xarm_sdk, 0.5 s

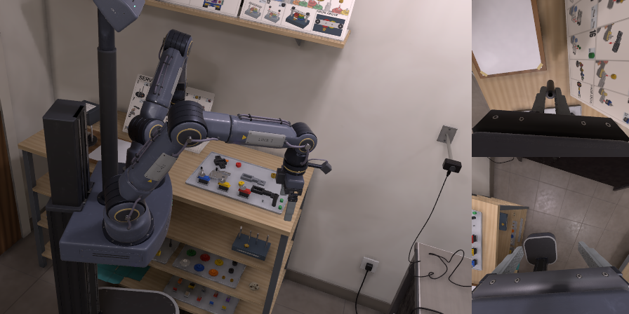R 528 -189 359, 0 0 -100, 0 -100 0, 110. L 131 586 151, 0 0 -100, 53 85 0, 16. Base. Camera 272 -1218 1136, 7 85 -52, 99 -1 13
right.set_servo_cartesian([528.0, -188.7, 359.4, 179.9, 0.1, -0.1])
right.set_gripper_position(850)
left.set_servo_cartesian([131.2, 585.9, 150.9, 179.9, 0.2, 148.0])
left.set_gripper_position(127)
base.move(0.0, 0.0, 0.0)

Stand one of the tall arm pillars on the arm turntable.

right.set_servo_cartesian([528.1, -188.6, 359.4, 180.0, 0.0, -0.1])
left.set_servo_cartesian([11.4, 614.9, 161.8, 180.2, -0.3, 148.9])
left.set_gripper_position(60)
base.move(0.1, -0.1, 0.0)
